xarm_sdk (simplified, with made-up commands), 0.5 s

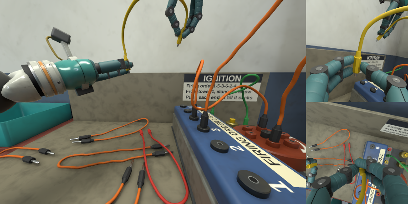R 543 -113 1209, 28 10 -96, 17 -98 -6, 0, tips 0 -4 143, 12 5 145, -12 14 147. L 506 47 1104, 67 -71 20, -74 -65 14, 8, tips 0 12 145, 12 -12 147, -12 -14 146. Base. Head -4 13. Camera 201 -7 1073, 97 -7 -23, -7 -100 0
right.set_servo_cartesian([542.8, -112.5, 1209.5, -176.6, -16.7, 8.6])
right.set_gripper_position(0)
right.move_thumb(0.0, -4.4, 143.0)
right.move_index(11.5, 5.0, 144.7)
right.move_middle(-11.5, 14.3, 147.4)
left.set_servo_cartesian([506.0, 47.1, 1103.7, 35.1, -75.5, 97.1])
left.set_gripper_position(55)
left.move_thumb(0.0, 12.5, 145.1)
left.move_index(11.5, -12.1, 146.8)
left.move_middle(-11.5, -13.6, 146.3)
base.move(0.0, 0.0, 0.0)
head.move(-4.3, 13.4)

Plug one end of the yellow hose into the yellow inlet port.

right.set_servo_cartesian([541.3, -210.2, 1164.2, -173.7, -4.2, -35.7])
right.move_thumb(0.0, 7.0, 136.5)
right.move_index(11.5, 19.1, 149.5)
right.move_middle(-11.5, -6.9, 138.3)
left.set_servo_cartesian([529.8, -48.5, 1093.8, -83.8, -61.4, 200.8])
left.set_gripper_position(0)
left.move_thumb(0.0, 2.7, 141.2)
left.move_index(11.5, -2.1, 142.8)
left.move_middle(-11.5, -4.9, 142.9)
